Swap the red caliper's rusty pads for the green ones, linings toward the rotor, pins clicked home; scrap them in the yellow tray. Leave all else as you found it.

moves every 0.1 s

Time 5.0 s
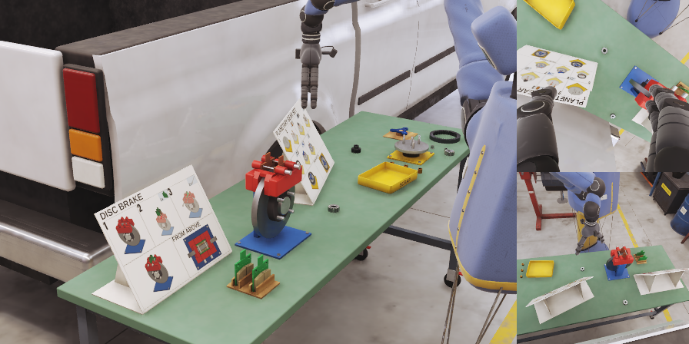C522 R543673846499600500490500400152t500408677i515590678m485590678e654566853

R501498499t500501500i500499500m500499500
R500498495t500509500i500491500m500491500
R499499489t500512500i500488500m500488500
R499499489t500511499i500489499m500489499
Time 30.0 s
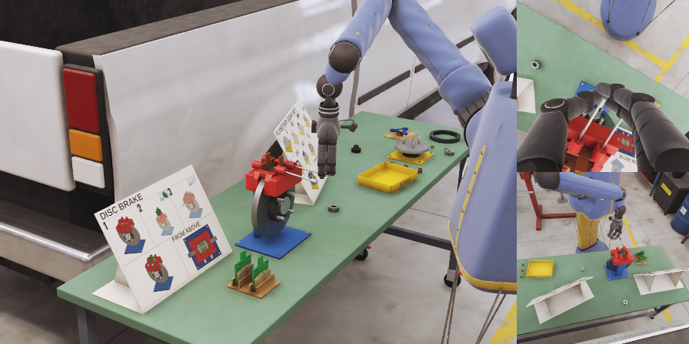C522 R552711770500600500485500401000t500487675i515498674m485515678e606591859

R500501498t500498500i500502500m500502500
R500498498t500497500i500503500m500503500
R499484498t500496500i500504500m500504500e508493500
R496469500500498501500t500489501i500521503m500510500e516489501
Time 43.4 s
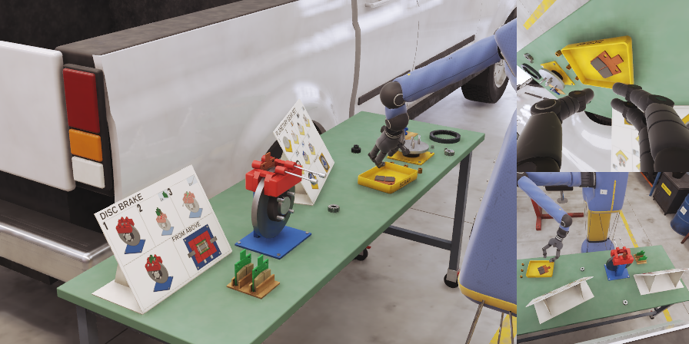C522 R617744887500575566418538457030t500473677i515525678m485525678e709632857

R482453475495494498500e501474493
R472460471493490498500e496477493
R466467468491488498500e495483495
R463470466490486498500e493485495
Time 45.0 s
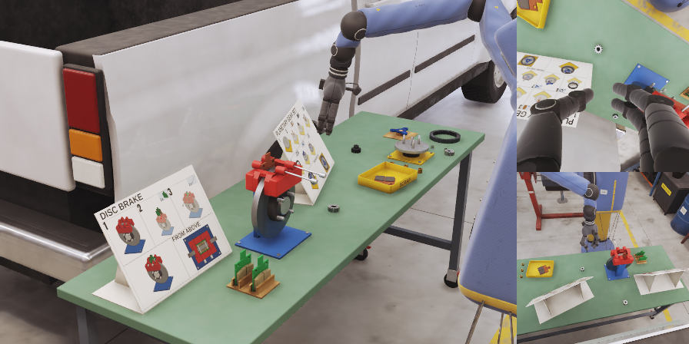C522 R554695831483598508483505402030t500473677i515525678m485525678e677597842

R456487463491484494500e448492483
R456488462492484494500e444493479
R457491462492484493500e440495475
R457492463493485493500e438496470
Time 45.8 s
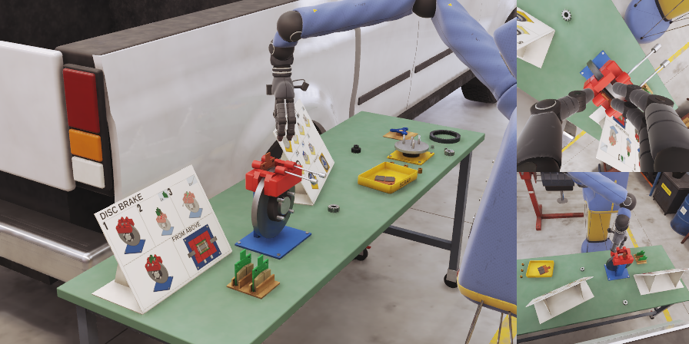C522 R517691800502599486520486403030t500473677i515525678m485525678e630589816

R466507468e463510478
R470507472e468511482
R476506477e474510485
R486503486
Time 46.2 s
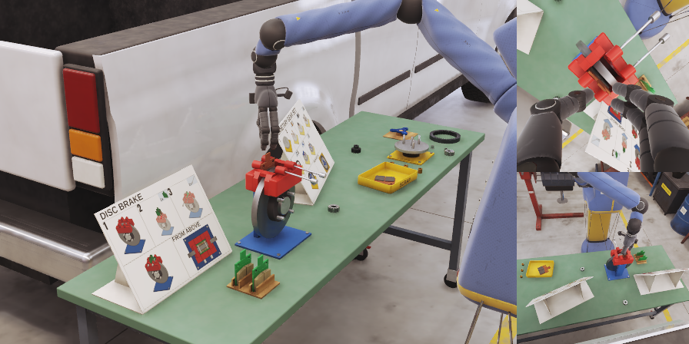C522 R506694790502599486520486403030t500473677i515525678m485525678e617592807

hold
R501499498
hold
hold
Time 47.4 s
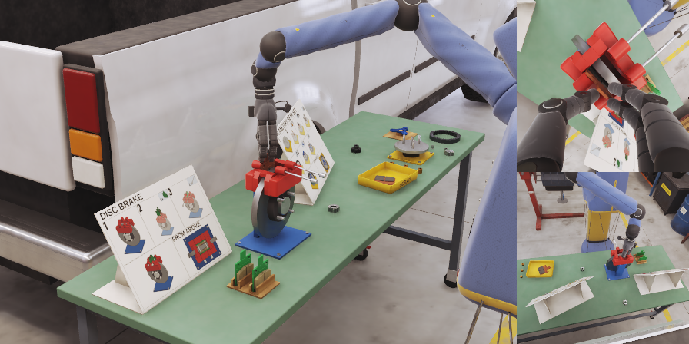C522 R505704789500599486520486403012t500483677i515518678m485518678e615598811

Rt500505500i500496500m500496500
Rt500505500i500496500m500496500
Rt500505500i500496500m500496500
Rt500505500i500496500m500495500
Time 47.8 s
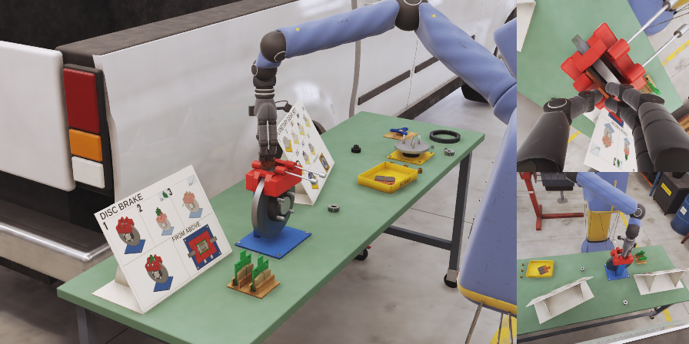C522 R505704789500599486520486403002t500489677i515513678m485513678e616598811

Ri500496500m500495500
Ri500496500m500495500
Ri500499500m500500499
Rt500511495i500493497m500494497
Rt500521489i500486493m500487494
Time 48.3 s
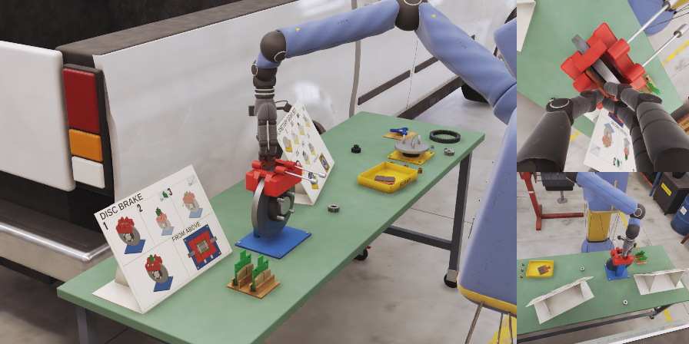C522 R505704789500599486520486403000t500492677i515511678m485508677e616598811

Rt500526484i500480489m500482491
Rt500523486i500479489
Ri500478490
R501491497
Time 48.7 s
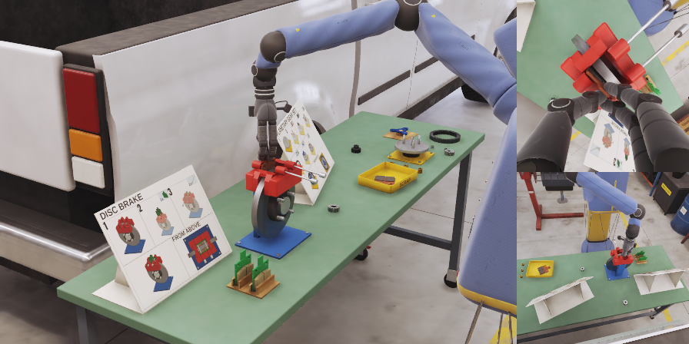C522 R505704789500599486520486403000t500496675i515511677m485504675e616598811

R501482497
R501472497
R501466497
R501462498e500481484
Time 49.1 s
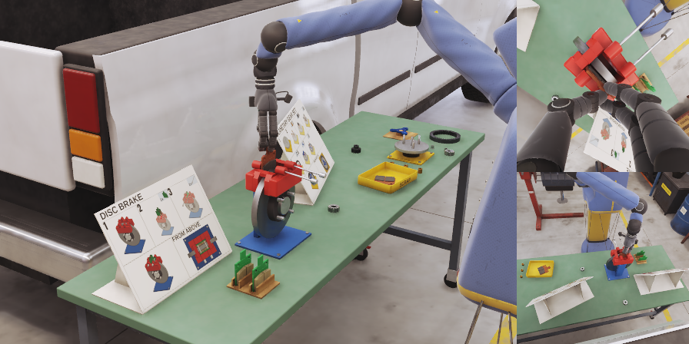C522 R506694789500599486520486403000t500496674i515510678m485504675e617593809

R501462498
R500466498
R500474498t500521488i500478488
R500485499
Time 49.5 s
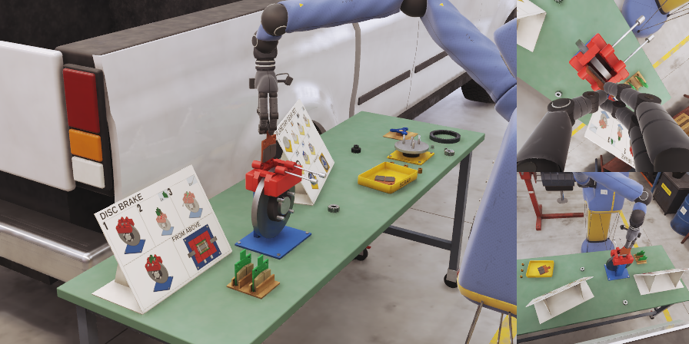C522 R506681788500599486520486403000t500496674i515510678m485504675e619586804

hold
hold
hold
hold
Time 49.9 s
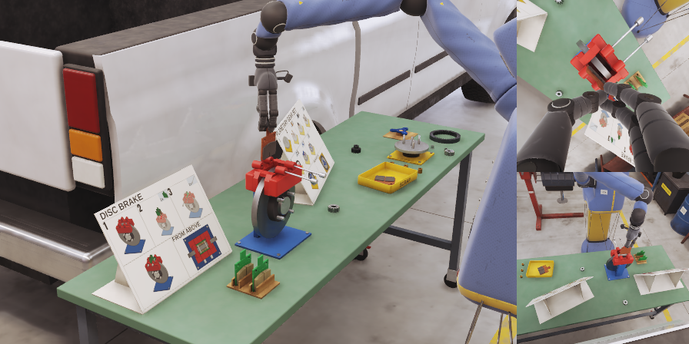C522 R506680789500599486520486403000t500496674i515510678m485504675e618585803

hold
R501498498
R502498498
hold
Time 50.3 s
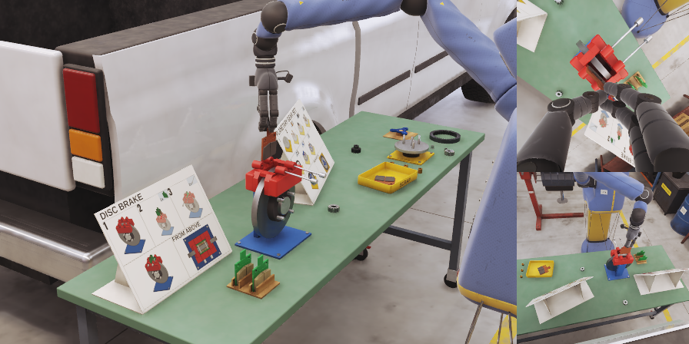C522 R506680789500599486520486403000t500496674i515510678m485504675e619585803

Rt500520489i500477488
hold
hold
R501507498
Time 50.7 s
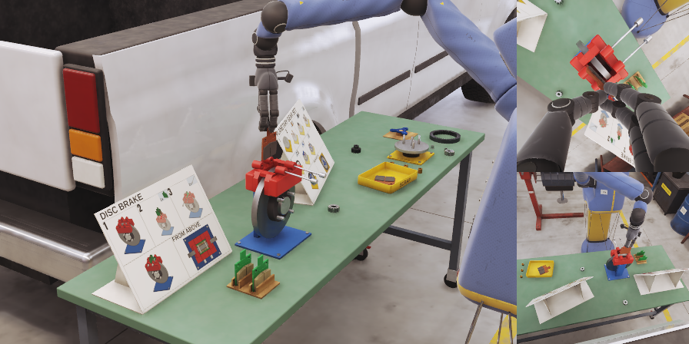C522 R506680789500599486520486403000t500496675i515510678m485504675e619585803

R501516499
R501520499
R500518499
R500518498
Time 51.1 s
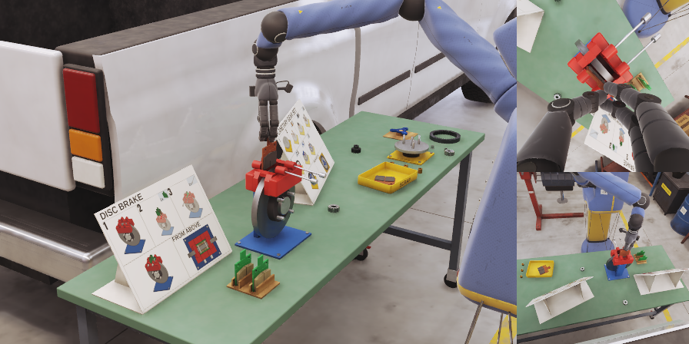C522 R506689789500599486520486403000t500496675i515510678m485504675e618590807

R500519498
R500521498i500476487
R500522499e495512505
R501519499e495511504
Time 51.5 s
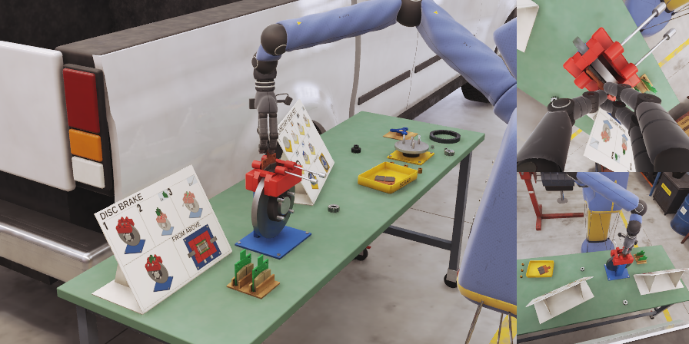C522 R506698789500599486520486403000t500496675i515510678m485504675e617595809

R501512498
R501506498
hold
Rt500519490
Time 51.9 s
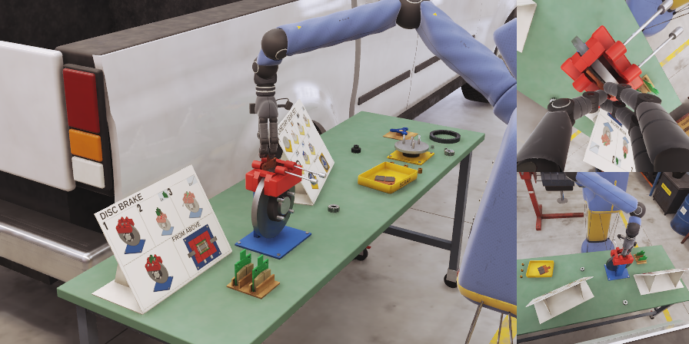C522 R506702789500599486520486403000t500496675i515510678m485504675e616597811

hold
R500500499t500515493i500481490m500489495
Rt500505497i500493497m500496498
Rt500499500i500501500m500501500
Rt500498500i500502500m500502500
Rt500497500i500503500m500503500
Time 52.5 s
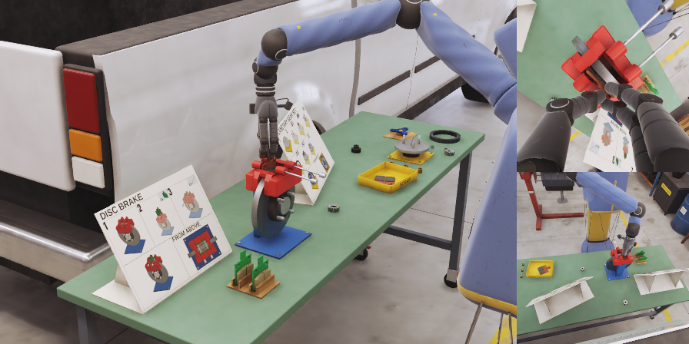C522 R506702789500599486520486403000t500494675i515513678m485506675e616597811

R500499498t500496500i500503500m500504500
Rt500489501i500506500m500507502
Rt500488501i500506500m500507502
Rt500492501i500502500m500506502
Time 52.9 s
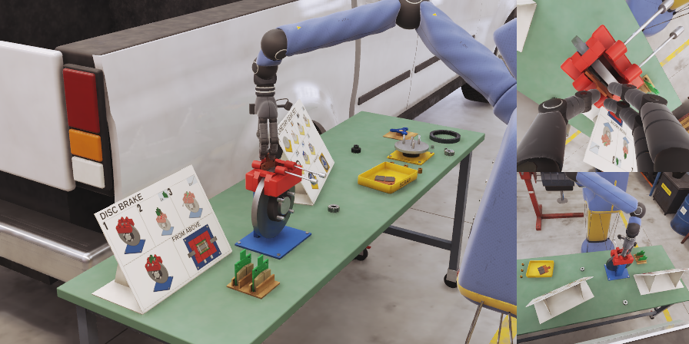C522 R506702789500599486520486403011t500482676i515519678m485513677e616597811

Rt500498501i500499500m500504501
Rm500503501
R500500498
R500501498
R501502499
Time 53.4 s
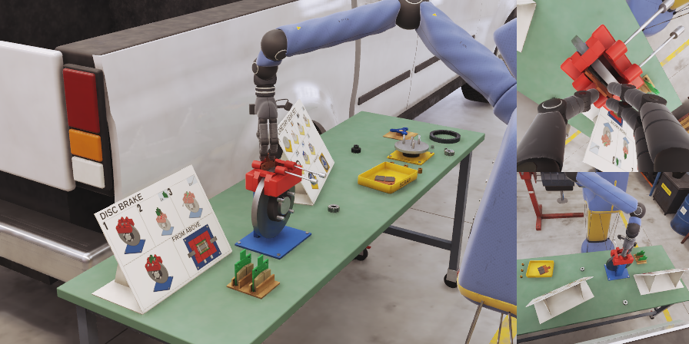C522 R506702789500599486520486403012t500482677i515517678m485516678e616597811

R501502499
R500501499500500499500
R500500498
hold
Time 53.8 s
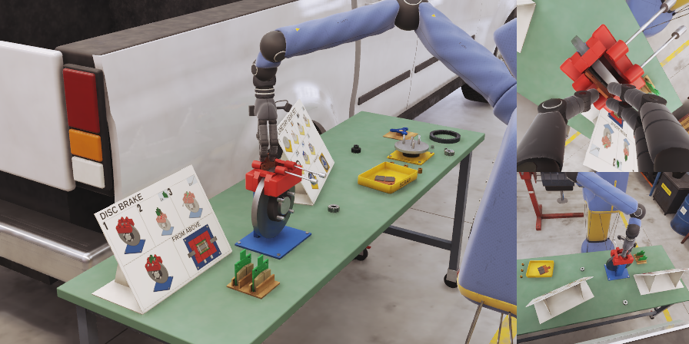C522 R506703789501599486520486403012t500482677i515517678m485517678e615598811

hold
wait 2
R500498499
hold
hold
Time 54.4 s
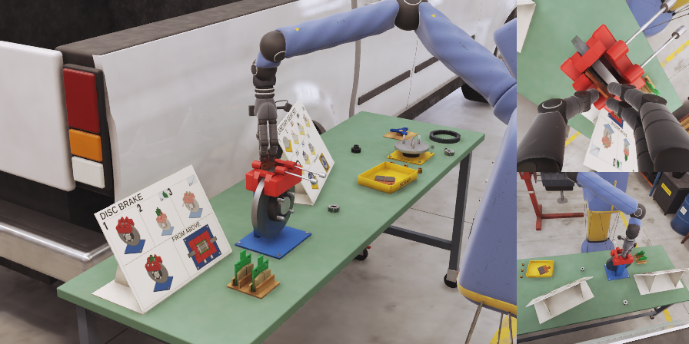C522 R506703789501599486520486403012t500482677i515517678m485517678e615598811

hold
Rt500505500i500495500m500495500
R500500499
Rt500505500i500494500m500495500
Rt500505500i500494500m500495500
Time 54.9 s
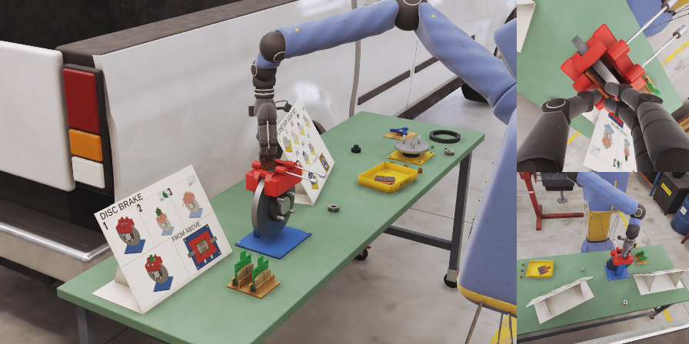C522 R506704789501599486520486403003t500487677i515512678m485512678e615598811

R501499498t500505500i500494500m500495500
Rt500505498i500496498m500496498
Rt500514493i500489494m500490495
Rt500523487i500482490m500484491
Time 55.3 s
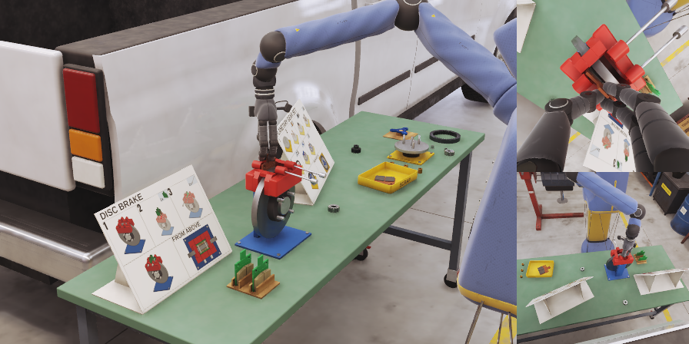C522 R506704789501599486520486403000t500492675i515509678m485505676e615598811

Rt500523486i500479489m500484491
Ri500479490m500485493
Rt500521488
hold
Ri500478489
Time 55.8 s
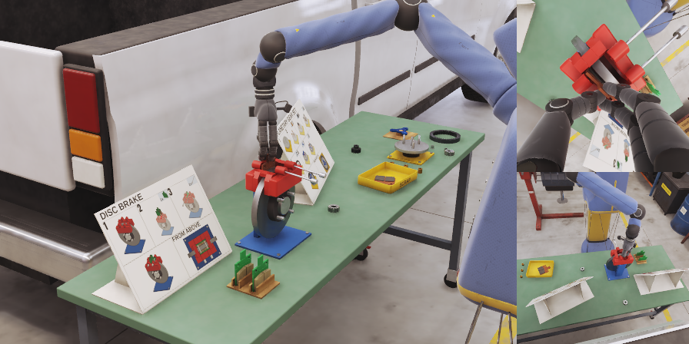C522 R506704789501599486520486403000t500494674i515509677m485502675e615598811

hold
R500493498
R500486497
R500477497
R500468498
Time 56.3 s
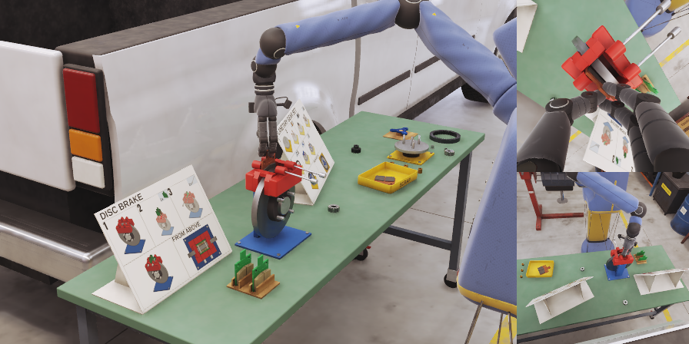C522 R506699789501599486520486403000t500494675i515509677m485502675e616596810

R501463498
R500462498
R500466498e499484485
R500471498e499486486
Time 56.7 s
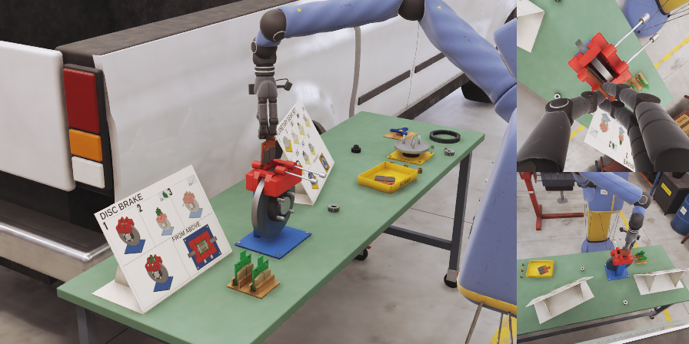C522 R506686789501599486520486403000t500494675i515509677m485502675e618588805

R501479498e498492490
Re497498494
hold
R500499499
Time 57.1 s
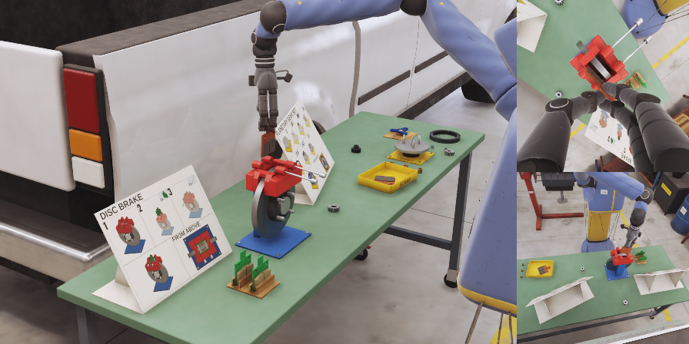C522 R506680789501599486520486403000t500494675i515509677m485502675e618585802

hold
R507497504501501501500
R518497514502504503500
R530496527503508504500
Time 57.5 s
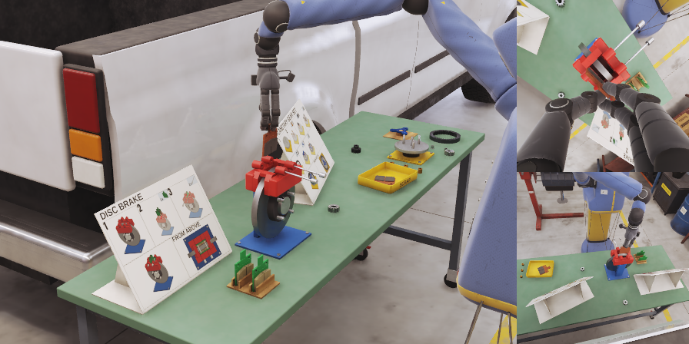C522 R509680792499599487518488402000t500494675i515509677m485502675e623585806

R539496535504510505500
R541497537504510505500e550501536
R541499537504511505500e550502532
R541502536505511504500e549505530
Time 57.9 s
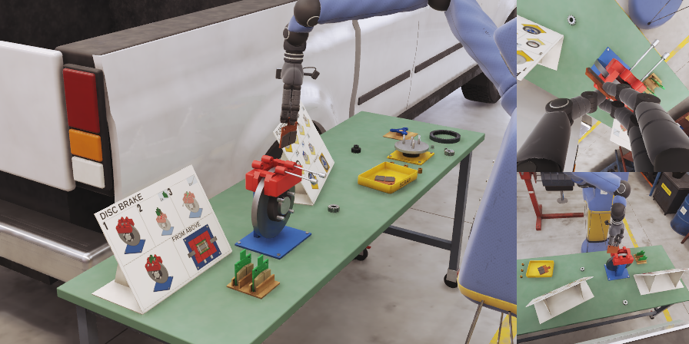C522 R525680808490599494503494400000t500494675i515509677m485502675e645585822

R541505535506511504500e547507528
R541509536507511504500e545508525
R541513535507511503500e541510522
R541516535507511502500e539511520
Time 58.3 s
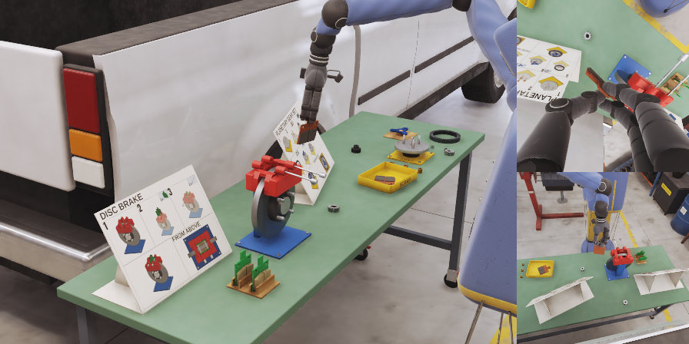C522 R543684824483598505487503401000t500494675i515509677m485502675e665588833

R540517534507511502500e536512517
R539518533508511502500t500520489i500477488e535513516
R539518533508512502500e534514515
R539517533508511502500e533514514
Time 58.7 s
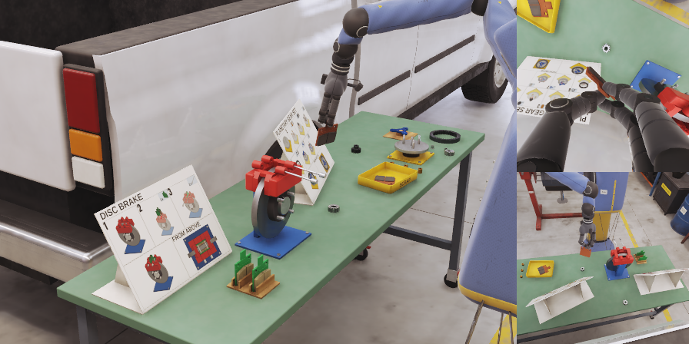C522 R557692838482597516473511404000t500494675i515508677m485502675e681593840

R540519533508511502500e533515513
R540519533508511502500e532516512
R539519533508512502500e531517512
R539518534508512503500e530518511
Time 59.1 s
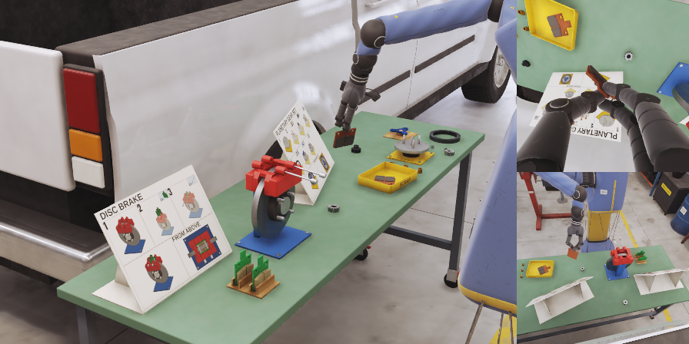C522 R574701853482594529457519412000t500493675i515508677m485502675e696599844

R539518534508512502500e530518510
R539518533508511502500e528519509
R538518533508511502500e527520509
R539518534509511502500e527521508
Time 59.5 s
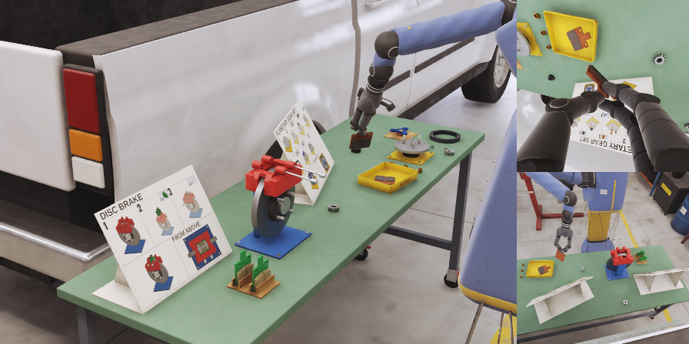C522 R593710871485589543440526424000t500493675i515508677m485502675e708607848

R540519534509512502500e526521507
R538520533508512502500e524523507
R536521532508511502500e521523507
R534524530508510501500e517521506
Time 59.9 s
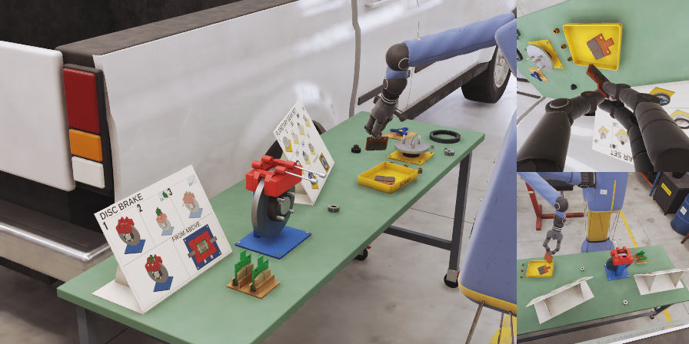C522 R609720886490583554428532438000t500493675i515508677m485502675e719616851

R531526528507509501500e513522506
R527528525506509500500e511534510
R524529523506508500500
R521530521506507499500
